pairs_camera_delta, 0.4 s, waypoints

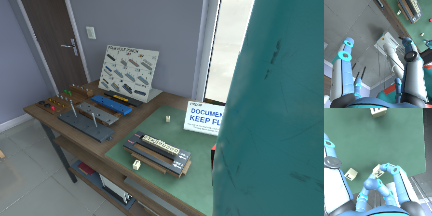R 250 254 375, 0 85 53, -17 52 -84, 73, tips 0 -104 100, 16 0 125, 0 -17 79, -16 0 125. L -202 -66 82, 0 85 53, 50 -46 73, 126, tips 0 73 123, 73 0 123, 0 -73 123, -73 0 123. Base. Head -60 32. Camera 465, 0 -85 -53

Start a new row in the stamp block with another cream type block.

R: position x=-73 y=-52 z=+27 rotation rx=+0.0 ry=-19.1 rz=-11.8 grip=-1 thumb thumb_x=+0 thumb_y=-1 thumb_z=+0 index index_x=-8 index_y=+0 index_z=-3 middle middle_x=+0 middle_y=+0 middle_z=+0 ring ring_x=+7 ring_y=+0 ring_z=-3 | L: position x=-1 y=-1 z=+1 | base forward=+0 left=+0 turn_left=+0.0
